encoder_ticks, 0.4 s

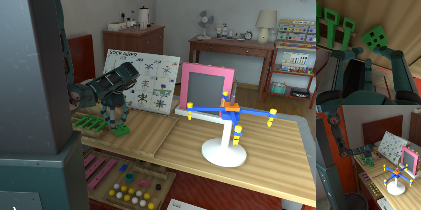R joints 36 -2 102 41 -104 88, 341 -105 842, 0 0 -100, -43 -90 0, 30, tips 0 -23 152, 20 12 152, -20 12 153. Torso joints 771. Base. Camera -529 -294 1340, 91 1 -42, 3 -100 3
2459,2023,3211,2510,859,3054,30,0,-23,152,20,12,152,-20,12,153,771,0,0,2048

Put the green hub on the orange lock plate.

2426,2029,3184,2511,890,3058,30,0,-23,152,20,12,152,-20,12,152,771,0,0,2048
